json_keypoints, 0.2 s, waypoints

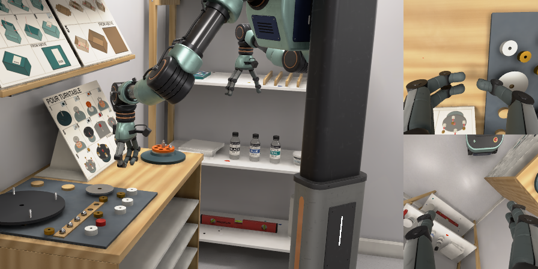R 593 -180 227, 0 0 -100, 0 100 0, 126, tips 0 -75 146, 12 74 147, -12 74 147. L 336 444 65, -2 -1 -100, -66 75 1, 18, tips 0 18 130, 12 -17 130, -12 -17 131. Base. Camera -1189 1091 595, 83 -50 -25, -51 -86 3
{"right": {"points": [593.7, -180.0, 347.1, 593.5, -253.2, 227.2, 593.3, -107.1, 227.0], "thumb": [0.0, -74.9, 145.6], "index": [11.5, 73.6, 146.7], "middle": [-11.5, 73.6, 146.7]}, "left": {"points": [338.5, 445.5, 185.3, 323.3, 458.7, 65.6, 348.2, 430.2, 65.2], "thumb": [0.0, 18.2, 129.6], "index": [11.5, -16.5, 130.3], "middle": [-11.5, -16.9, 130.7]}, "base": [0.0, 0.0, 0.000]}

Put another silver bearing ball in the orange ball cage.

{"right": {"points": [593.7, -180.7, 346.8, 593.7, -253.8, 226.9, 593.5, -107.7, 226.8]}, "left": {"points": [300.4, 486.7, 181.0, 283.9, 497.7, 61.2, 311.4, 472.7, 60.9], "index": [11.5, -16.8, 131.2], "middle": [-11.5, -17.0, 130.6]}, "base": [-0.5, 0.6, 0.000]}
